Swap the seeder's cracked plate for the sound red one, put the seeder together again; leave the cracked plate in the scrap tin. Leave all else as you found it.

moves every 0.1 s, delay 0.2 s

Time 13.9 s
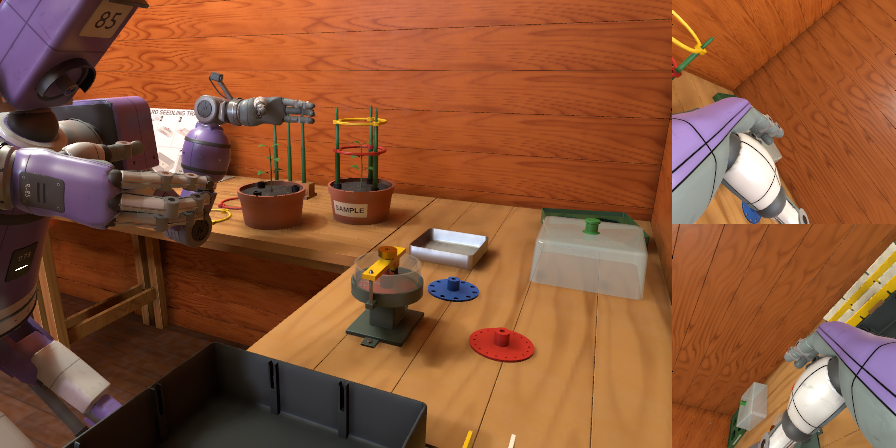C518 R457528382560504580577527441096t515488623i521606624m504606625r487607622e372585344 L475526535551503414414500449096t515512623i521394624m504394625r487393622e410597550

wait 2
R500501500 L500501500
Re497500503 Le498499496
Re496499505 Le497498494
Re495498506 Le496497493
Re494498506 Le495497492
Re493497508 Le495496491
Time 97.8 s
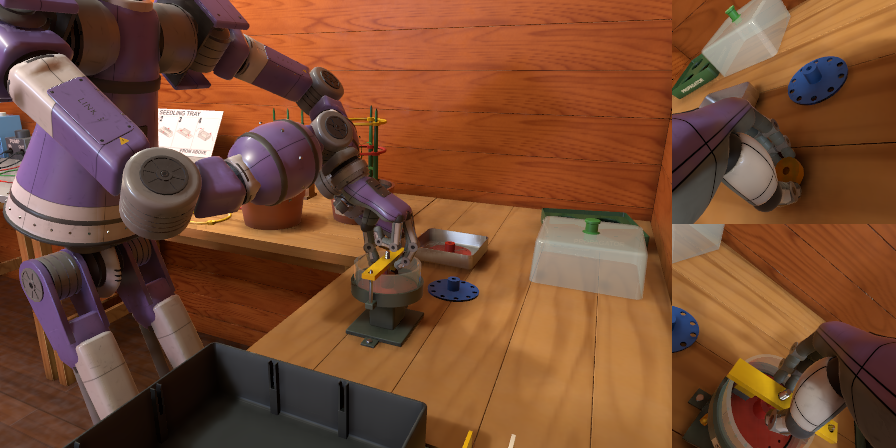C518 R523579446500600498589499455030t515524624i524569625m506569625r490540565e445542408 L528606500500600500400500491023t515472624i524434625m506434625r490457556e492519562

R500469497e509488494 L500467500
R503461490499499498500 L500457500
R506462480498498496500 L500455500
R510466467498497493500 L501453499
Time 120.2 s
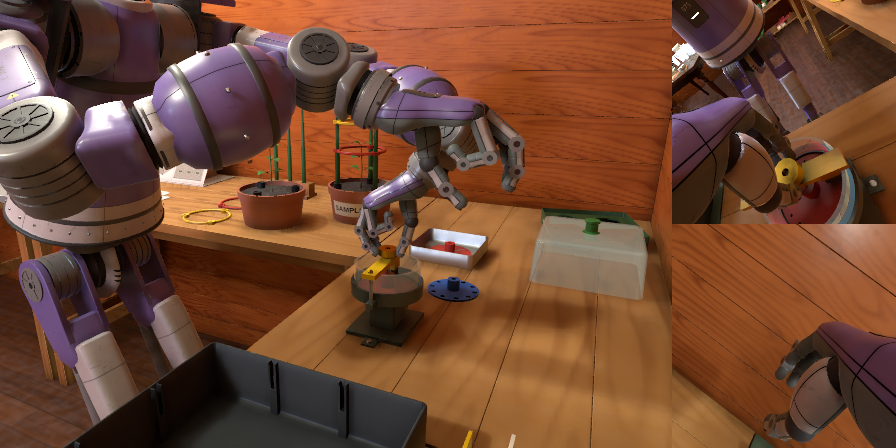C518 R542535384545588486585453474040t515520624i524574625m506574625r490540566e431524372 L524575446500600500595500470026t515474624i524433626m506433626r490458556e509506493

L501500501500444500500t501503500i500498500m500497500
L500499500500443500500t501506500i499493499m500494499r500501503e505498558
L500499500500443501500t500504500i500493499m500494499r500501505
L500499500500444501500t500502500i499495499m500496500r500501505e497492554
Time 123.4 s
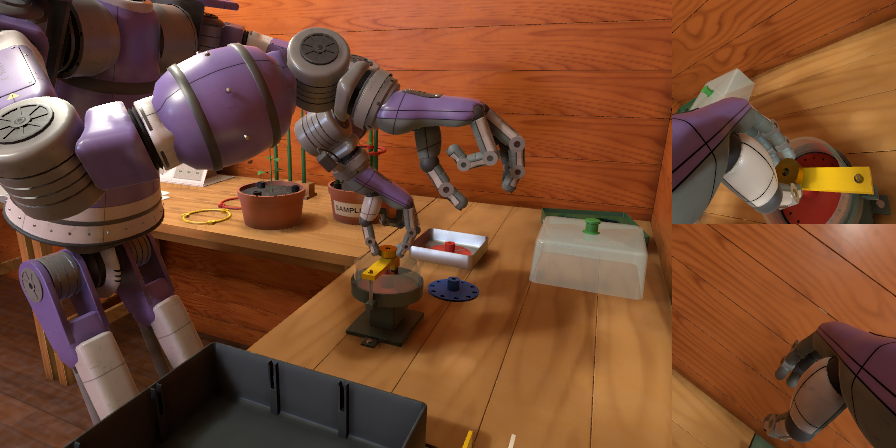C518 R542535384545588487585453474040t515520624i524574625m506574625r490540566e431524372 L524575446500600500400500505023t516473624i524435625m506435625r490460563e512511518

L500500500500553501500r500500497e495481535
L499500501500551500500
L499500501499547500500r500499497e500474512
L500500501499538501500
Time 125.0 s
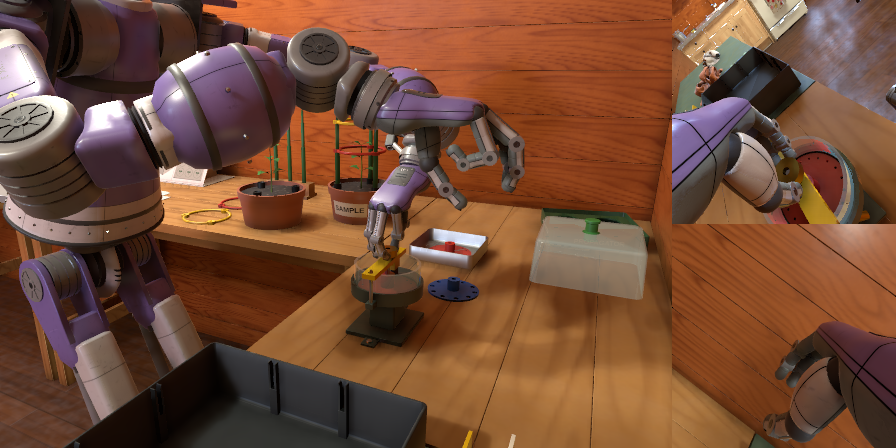C518 R542535384545589486585453474040t515520624i524574625m506574625r490540566e431523372 L524575446500600499577500564023t516472624i525434625m506435625r490458556e512507521

L501500500501553500500
L501500500501552500500e493494446
L501500500501545499500t500490498i498507499m500506498
L501500500501527499500t500498500i500501500m500501500
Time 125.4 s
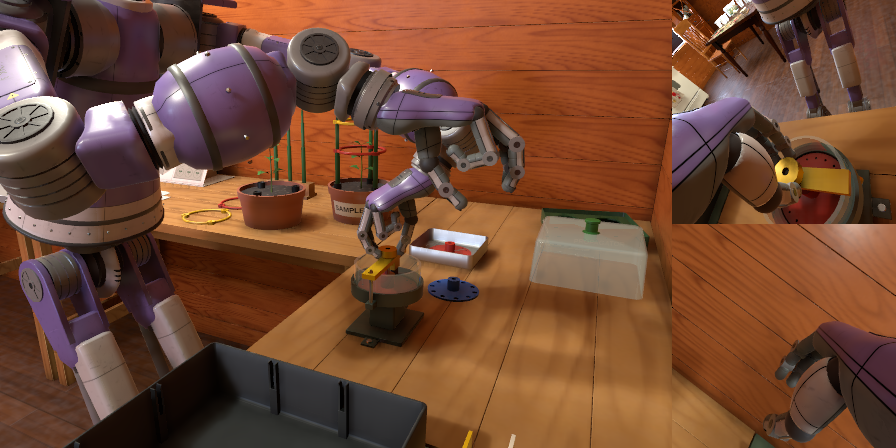C518 R542535384545589486585453474040t515520624i524574625m506574625r490540566e431524372 L524575446499600499600501502023t515472624i525434625m506434625r489457556e511508504

L501500500501503500500t500501500i500499500m500499500
L501500500501474500500t500501500i500499500m500499500
L501501501500453499500t500502500i500498500m500498500e509500543
L500500501500444500500t500503500i500498500m500498500
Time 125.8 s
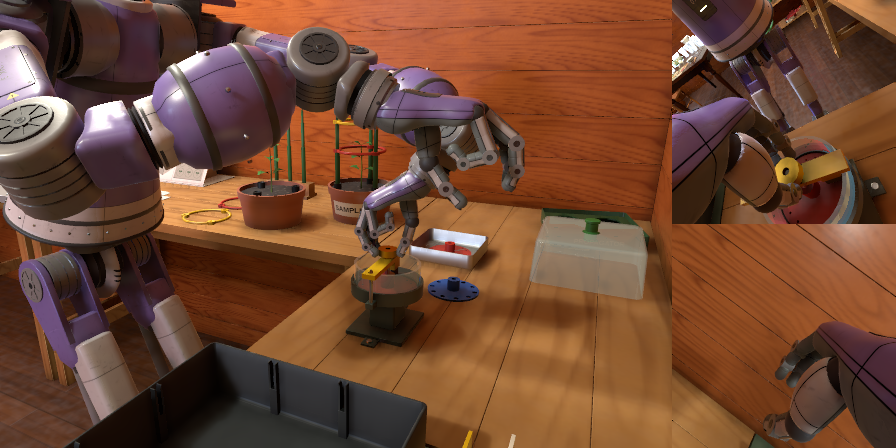C518 R542535384545588487585453474040t515520624i524574625m506574625r490540566e431524372 L524575446499600500597501477026t515474624i525432626m506432626r489457556e509507493

L500499501500443500500t500505500i500494500m500494500r500501503e505498559
L499500500500444500500t500504500i499496499m500495499r501502506
L499499500499444500500r501503507e498493555
L499499500499444500500m500499500r500502506
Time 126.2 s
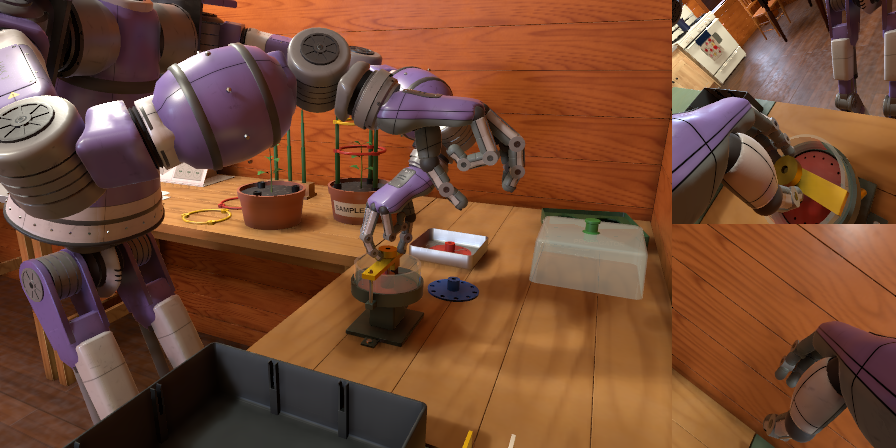C518 R542535384544589487585454474040t515520624i524574625m506574625r490540566e431524372 L524575447501600501585499553034t515478624i525428626m506428626r489457557e512507514

L500499500499448501500m500501500r500501504e496479536
L499499499498459501500r500500503
L499499499499467500500
L499500500499470500500
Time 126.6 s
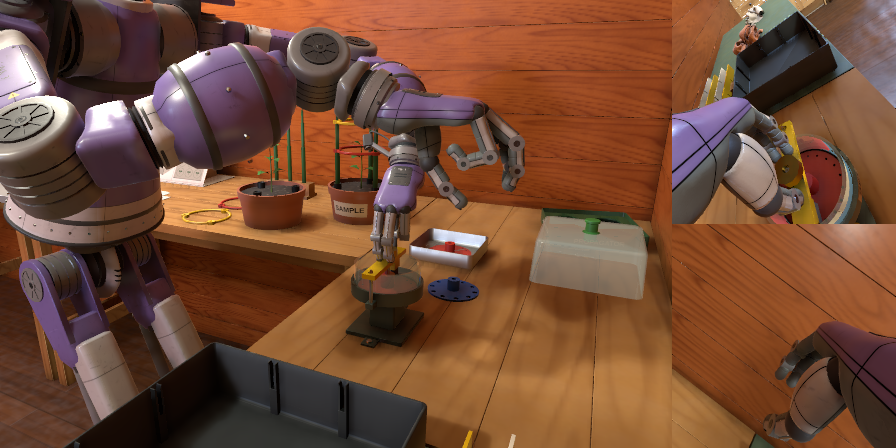C518 R542535384545588486585453474040t515520624i524574625m506574625r490540566e431524372 L524575446500600501519499598037t515479624i524427625m506427625r490460565e511499534

L499499500499471501500e499492506
L498500500500470501500
L499500500500469500500
L501500499500467499500
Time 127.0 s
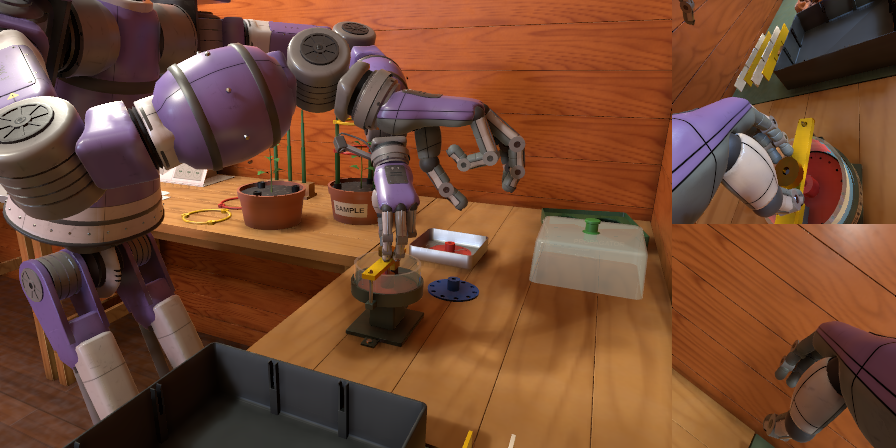C518 R542535384545589487585454474040t515520624i524574625m506574625r490540566e431524372 L524575446499600500482500598037t515479624i524427625m506427625r490460566e511495537

L502500500500459500500
L501500499500450500500
L501499499500445499500e504521471
L501499499500445499500
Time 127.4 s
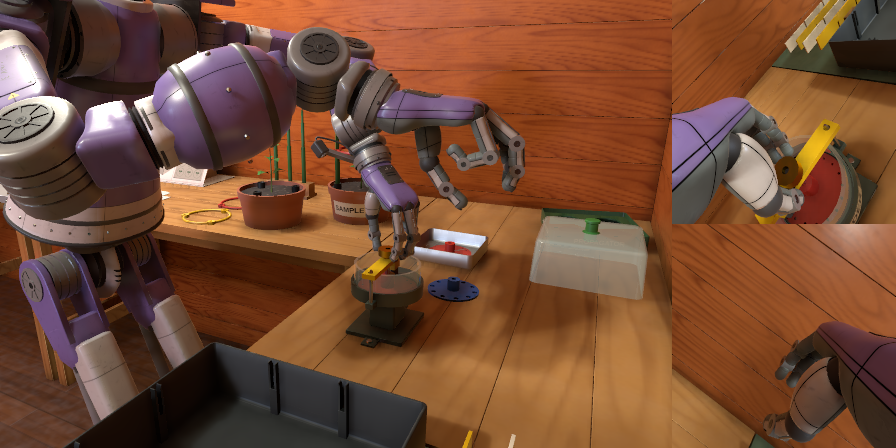C518 R542535384545589486585453474040t515520624i524574625m506574625r490540566e431524372 L524575447499600500426499567037t515479624i524427625m506427625r490460566e510505536

L500500499500443499500e503518454
L500501500501445500500t500499500m500501500
L499500500501454500500t500496500i500504500m500505500
L499501500502465500500e497511469
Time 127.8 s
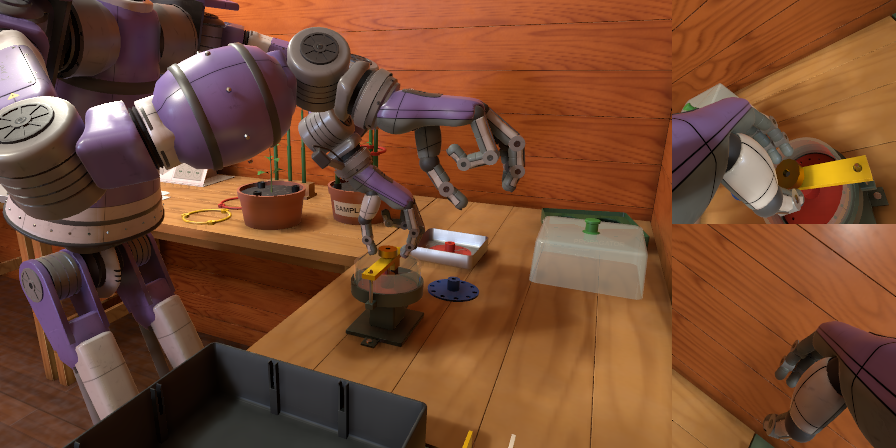C518 R542535384545588486585453474040t515520624i524574625m506574625r490540566e431524372 L524575446500600499400500493037t515479624i524427625m506427625r490460566e511512519

L499501500501481500500t500496500m500505500
L500500500t500496500i500503500m500505500
Lt500502500i500503500m500505500
L500500500501500500500t500502500i500503500m500499500
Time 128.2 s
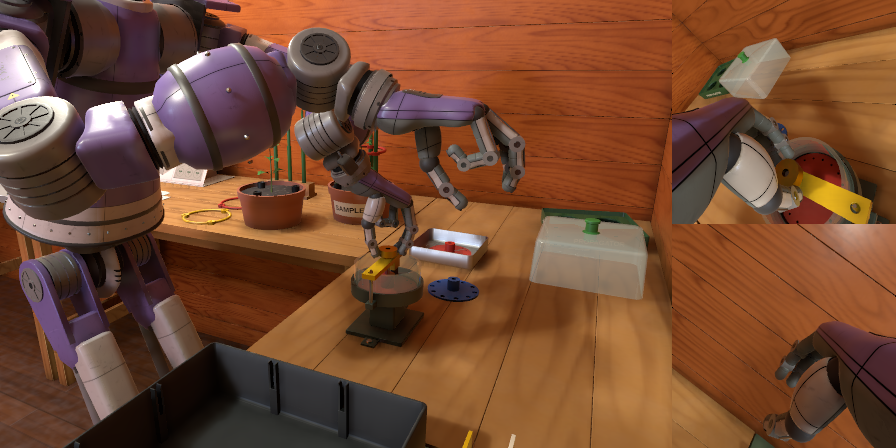C518 R542535384545589486585453474040t515520624i524574625m506574625r490540566e431524372 L524575446500600499408500461028t515475624i524431625m506432625r490460566e510515511

Li500503501m500499500
Li500503501
Li500502500
Lt501493499i499502499m500504499r500500499
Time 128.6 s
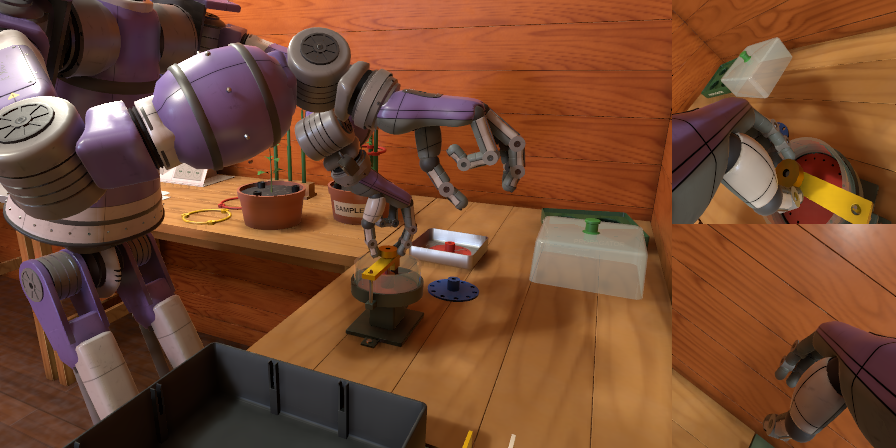C518 R542535384545589487585453474040t515520624i524574625m506574625r490540566e431524372 L524575446500600500408500460028t515477624i524434626m506433626r490460566e510515510

Lt501485497i499506498m500507498r500500497
L500500500500501501500t501483496i499507498m500508497
L500500500500519501500t501488497i499506498m500506498r500500497
L501500500499541500500t501487497i499508498m499508497r500500497e504486534
L500500501499553500500t501486497
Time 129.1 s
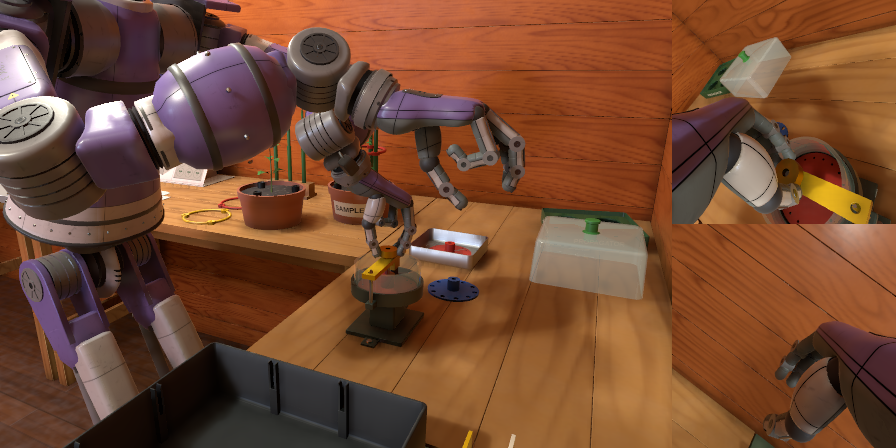C518 R542535384545589487585453474040t515520624i524574625m506574625r490540566e431524372 L524575446499600500407499464023t515473624i524435625m506434625r490460563e510515510

L500500501500556500500t500484496i499508498m500508497r500500497e500481547
L500500500500557500500t500482495i498509497m500509497r500499497
L500500501499556500500t499481494e495481539
L500500501499552501500r500499498
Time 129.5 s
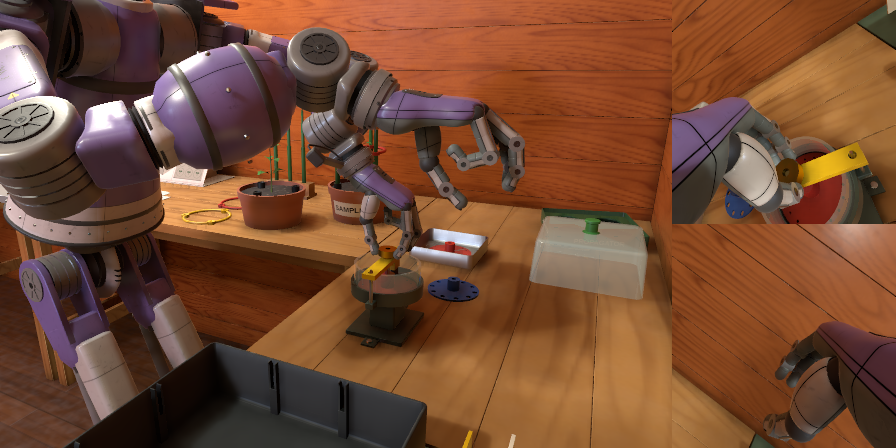C518 R542535384545589487585453474040t515520624i524574625m506574625r490540566e431524372 L524575446500600501408500538023t517473624i524436625m506435625r490460560e511509527

L500501501499545501500r500499498e500475512
L500501501499541501500
L500500501499535500500
L501500501500529500500t499483495i499510497m500510496r500499499
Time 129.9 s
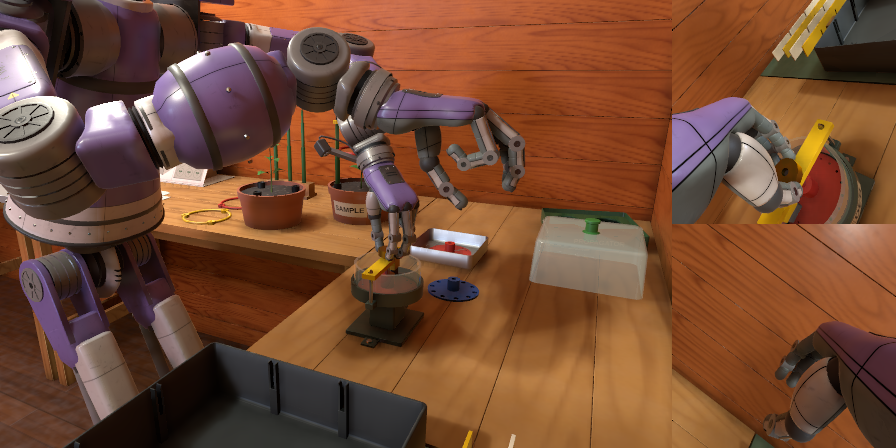C518 R542535384545588487585453474040t515520624i524574625m506574625r490540566e431524372 L523575446500600500457499590022t516472624i524435625m506434625r490458557e510500538

L502500500500526500500
L502500500500526500500
L502500500500531500500e498528498
L502500500500537500500e497539493
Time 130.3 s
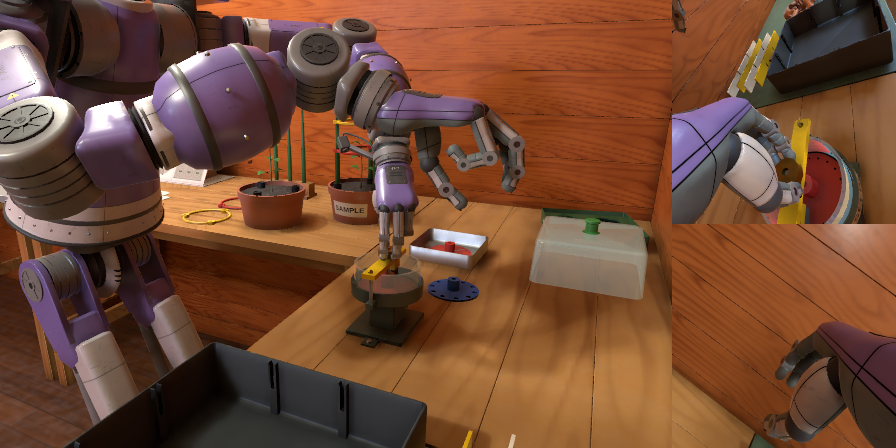C518 R542535384545588487585453474040t515520624i524574625m506574625r490540566e431524372 L524575446500600500503500600022t516473624i524435625m506434625r490457556e512494535

L501500500500542501500e499535482
L501500500500548501500t497483495
L501500500500555501500
L501500500500556500500
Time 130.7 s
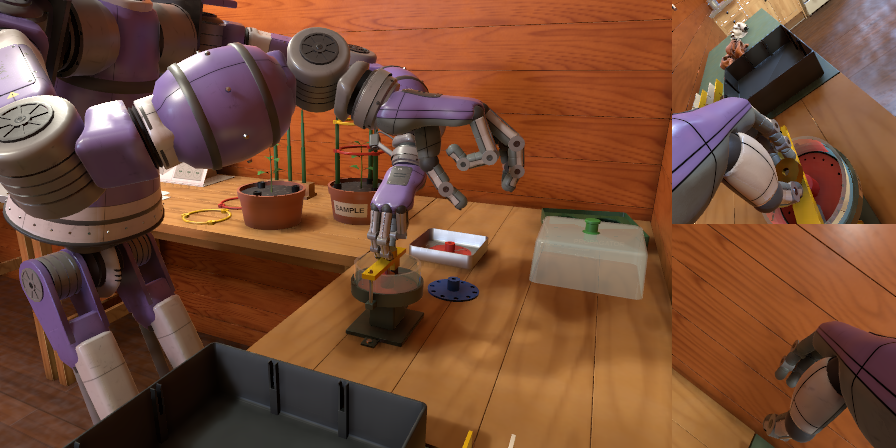C518 R542535384545589486585453474040t515520624i524574625m506574625r490540566e431524372 L524575446500600500552500586022t517472624i524435625m506434625r490457556e511505532

L501500500500556500500e500499440
L501500500501558500500
L501500499501555500500t499487496i498507498m500508497e493493442
L501500499501539500500t500496499i499502499m500503499
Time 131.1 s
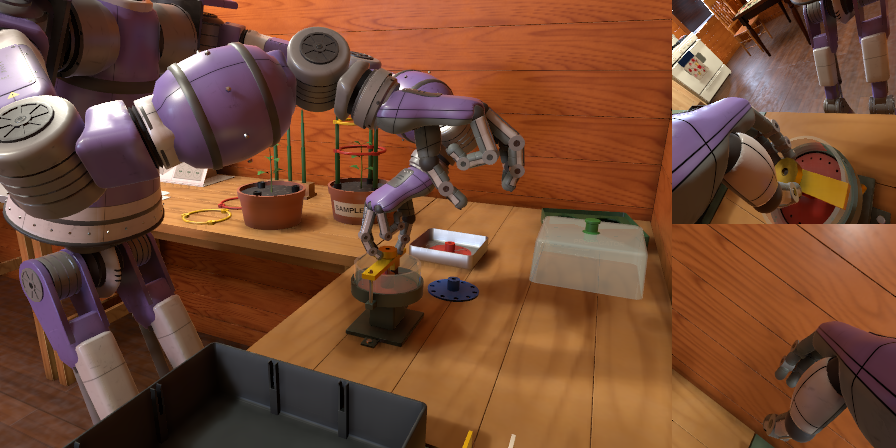C518 R542535384545588486585453474040t515520624i524574625m506574625r490540566e431524372 L524575446500600499598500520022t515472624i524435625m506434625r490457556e512509511

L501499499501519500500t500501500i500499500m500499500
L501500500501486500500t500501500m500499500
L500500500501459500500t499502500i500499500m500499500e508501537
L500500500500446500500t500503500i500498500m500498500
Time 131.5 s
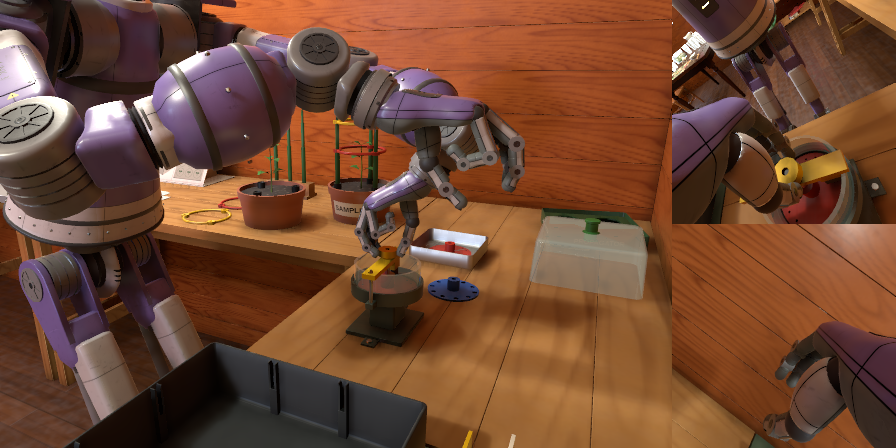C518 R542535384545588487585453474040t515520624i524574625m506574625r490540566e431524372 L524575446500600500597500477025t516473624i524433625m506432625r490457556e509507494

L500500500500442500500t500505500i500494500m500496500r500501502
L500499500500442500500i499494500m500495500r500501505e500497559
L500499500500443501500i499496500m500497500r500501505
L499499500499447501500r500501505
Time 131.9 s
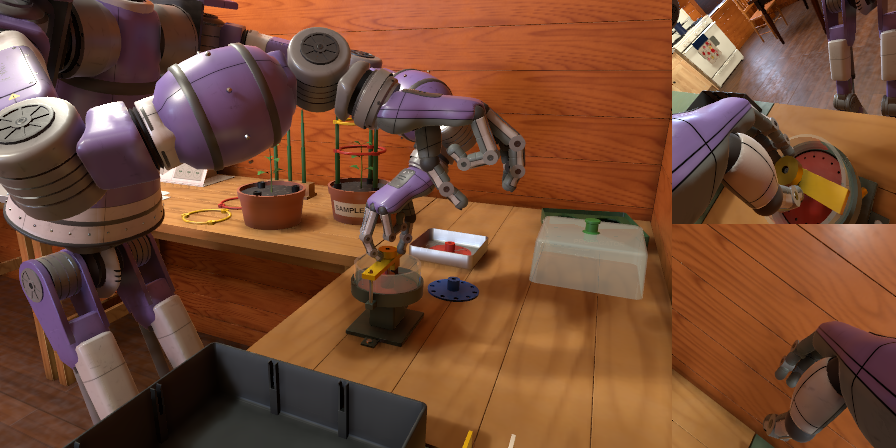C518 R542535384545588487585453474040t515520624i524574625m506574625r490540566e431524372 L524575446501600501580499560035t516478624i524428625m506428626r490458558e512508519

L499501501499452500500r500501505e496484536
L500500500499457500500r500501505
L499499499499465501500
L499500500500470501500e500482507
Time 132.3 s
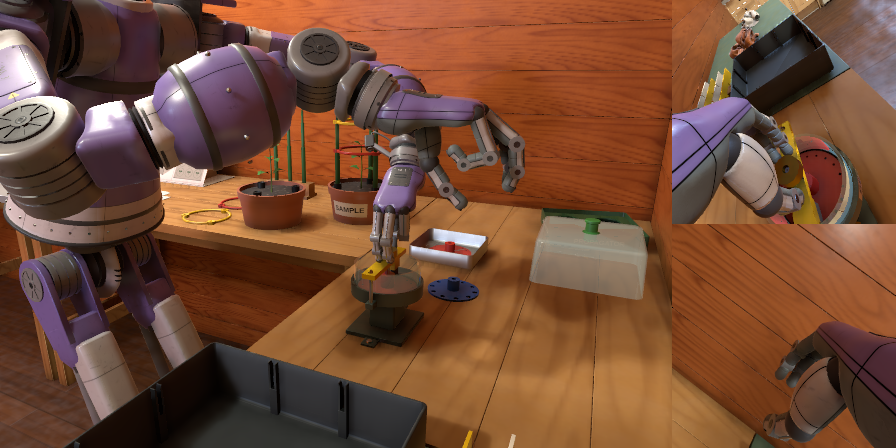C518 R542535384545588487585453474040t515520624i524574625m506574625r490540566e431524372 L524575446501600501521499598037t516479624i524427625m506427626r490459564e511501535

L499499500500472500500
L499500500500472500500e500491502
L499501500500470501500
L500500500500468500500
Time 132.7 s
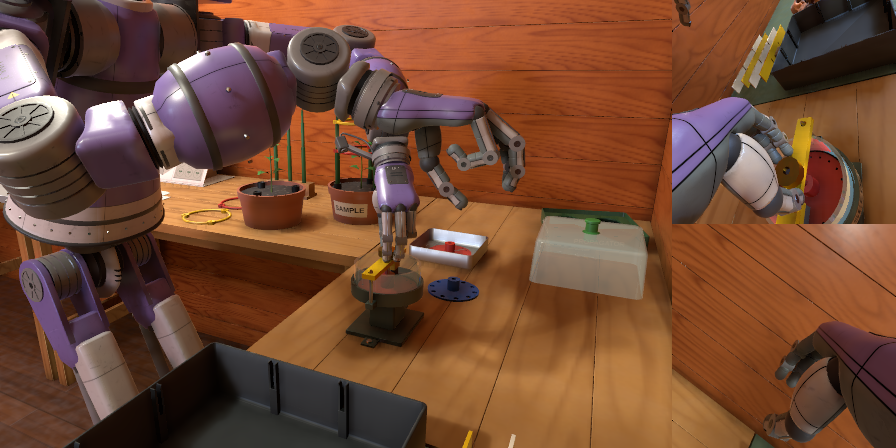C518 R542535384545589487585453474040t515520624i524574625m506574625r490540566e431524372 L524575446500600501479499598037t516479624i524427625m506427626r490460566e511496537

L501500500500464500500
L502499499500456499500
L501499499500448499500e504519476
L500500499500444499500
